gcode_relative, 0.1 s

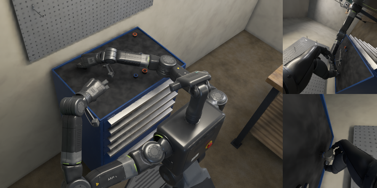R 736 55 43, 69 -23 -69, 30 96 -2, 40, tips 12 13 124, 14 92 126, 6 45 62, -10 43 56, -22 41 51. L 369 241 274, 48 -37 -80, 4 92 -40, 52, tips 15 -14 124, 24 -80 125, 6 -81 125, -10 -40 67, -22 -39 60. Base. Camera -266 703 1248, 41 -48 -78, -68 -73 10

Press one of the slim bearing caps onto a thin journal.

T1 G91 G1 X-0.3 Y0.8 Z0.9 A0.0 B0.0 C0.0 S25.6
T2 G91 G1 X0.0 Y0.0 Z0.0 A0.0 B0.0 C0.0 S51.9
